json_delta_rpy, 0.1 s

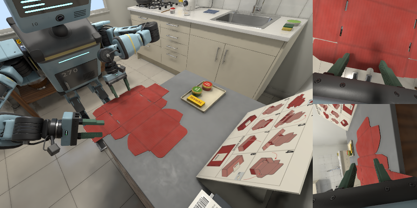R 652 -121 102, 38 82 -44, 7 -50 -86, 44. L 449 99 38, 33 1 -94, 1 -100 -1, 75. Base. Camera 1047 -163 532, -55 46 -70, 68 73 -5

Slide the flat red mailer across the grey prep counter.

{"right": {"position": {"x": 7.6, "y": -0.7, "z": -2.3}, "rotation": {"roll": 3.1, "pitch": -1.2, "yaw": 1.6}}, "left": {"position": {"x": -3.7, "y": -0.9, "z": -4.7}, "rotation": {"roll": 0.0, "pitch": 0.2, "yaw": 0.0}}}
